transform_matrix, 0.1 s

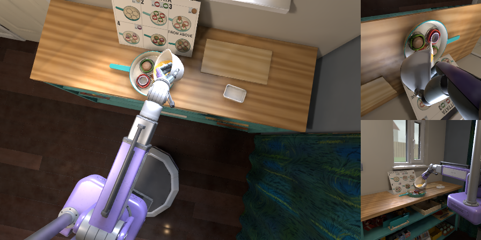R 761 72 191, 88 -29 -38, -5 74 -67, 0, tips 16 41 122, 21 53 121, 4 53 123, -12 54 119, -27 50 106. Base. Camera 501 -97 1105, 7 4 -100, 47 -88 0
matrix: -0.474 -0.052 0.879 0.761 -0.612 0.737 -0.286 0.072 -0.633 -0.674 -0.382 0.191; gripper: 0.000; thumb: 0.016 0.041 0.122; index: 0.021 0.053 0.121; middle: 0.004 0.053 0.123; ring: -0.012 0.054 0.119; little: -0.027 0.050 0.106
base: 0.000 0.000 0.000

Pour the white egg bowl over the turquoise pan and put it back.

matrix: -0.473 -0.051 0.880 0.760 -0.614 0.735 -0.288 0.072 -0.632 -0.676 -0.379 0.192; gripper: 0.001; thumb: 0.020 0.073 0.103; index: 0.020 0.045 0.118; middle: 0.005 0.038 0.115; ring: -0.012 0.048 0.117; little: -0.028 0.050 0.106
